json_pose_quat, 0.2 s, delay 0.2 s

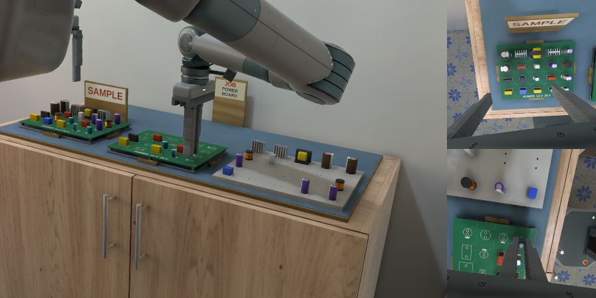R 511 -185 59, 0 0 -100, -100 10 0, 13. L 617 283 169, 0 0 -100, 0 -100 0, 128. Base. Camera -573 -622 446, 90 30 -31, 33 -94 8
{"right": {"position": [0.511, -0.185, 0.059], "rotation": [0.001, 0.672, -0.741, 0.001], "gripper": 0.013}, "left": {"position": [0.617, 0.283, 0.169], "rotation": [0.000, 1.000, 0.000, -0.001], "gripper": 0.128}, "base": [0.000, 0.000, 0.000]}

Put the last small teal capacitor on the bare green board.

{"right": {"position": [0.511, -0.187, 0.058], "gripper": 0.010}, "left": {"position": [0.617, 0.284, 0.169]}}
